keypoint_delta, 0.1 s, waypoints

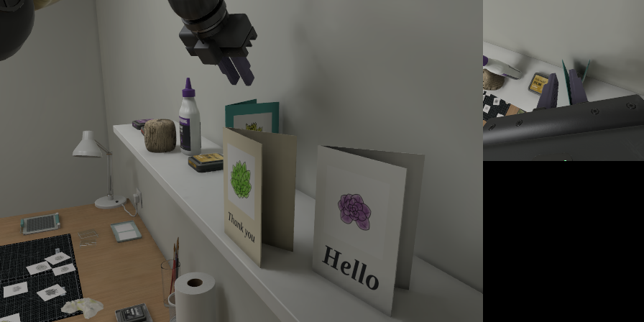R -2 61 753, 38 72 58, 84 0 -54, 20. Camera 1604, 0 27 96, 100 0 0

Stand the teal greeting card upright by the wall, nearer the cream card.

R500525505500500500500500500
